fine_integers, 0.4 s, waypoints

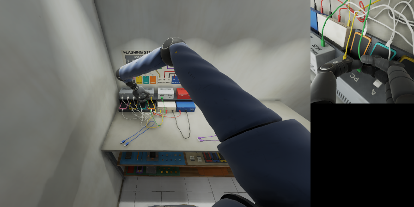R 957 -40 126, 20 -42 -88, -13 88 -45, 0, tips 0 -11 159, 15 5 159, -15 9 161. Base. Camera 143 -15 761, 75 -12 -65, -15 -99 0
95720,-3981,12650,-2599,28830,-6699,0,0,-1101,15861,1517,523,15908,-1517,879,16059,0,0,0

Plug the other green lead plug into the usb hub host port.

95391,-3889,12724,-2565,28817,-6715,0,0,-211,15263,1517,-4,15611,-1517,-14,15562,1,1,-1
